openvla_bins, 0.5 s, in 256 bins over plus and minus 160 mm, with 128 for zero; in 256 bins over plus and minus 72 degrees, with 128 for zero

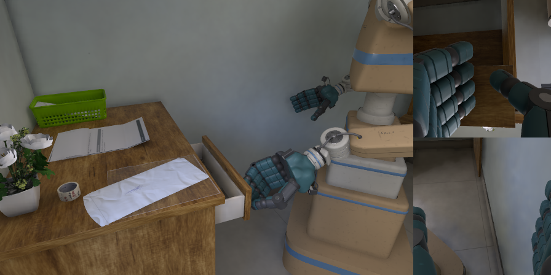R 523 -147 1400, -85 53 8, -20 -46 86, 156, tips 0 -96 181, 43 93 184, 14 93 184, -14 93 184, -43 93 184. L 143 170 758, -82 57 8, 21 42 -89, 21, tips 0 25 180, 43 -22 184, 14 -22 184, -14 -22 184, -43 -22 184. Camera 1137, -2 -90 -44

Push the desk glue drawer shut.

128 128 128 128 128 128 255 128 128 128 128 128 128 128 128 128 128 128 128 128 128 128 80 137 114 127 124 131 34 128 128 128 128 128 128 128 128 128 128 128 128 128 129 128
